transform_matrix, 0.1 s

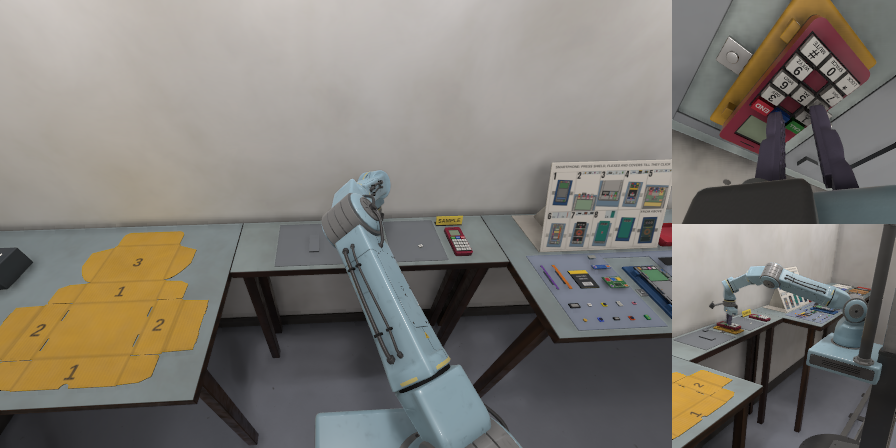R 717 37 849, -2 3 -100, -80 60 3, 21. Camera 19 180 1537, 73 -4 -68, -5 -100 0
matrix: -0.601 -0.799 -0.024 0.717 -0.799 0.600 0.026 0.037 -0.006 0.035 -0.999 0.849; gripper: 0.021

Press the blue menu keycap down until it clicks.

matrix: -0.602 -0.798 -0.038 0.716 -0.799 0.601 0.027 0.037 0.001 0.046 -0.999 0.825
